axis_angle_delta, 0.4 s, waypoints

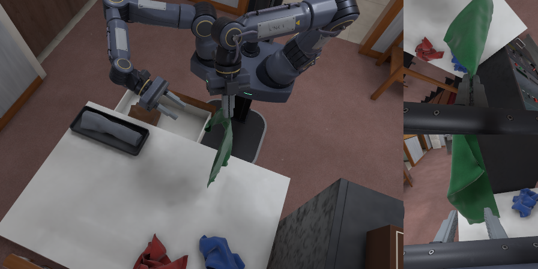R 486 -131 1126, 10 94 -32, 99 -11 0, 44. L 506 37 1245, 39 26 -89, -55 83 0, 3. Base. Camera 959 98 1940, -45 -13 -88, -36 93 5

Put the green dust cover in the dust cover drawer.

right position: 0.1 0.6 1.5; rotation: -0.54 0.01 0.84 3.2
left position: 0.1 -0.1 0.0; rotation: -0.02 -0.03 -1.00 16.0; gripper: 0.0
base: 0.0 0.0 0.0
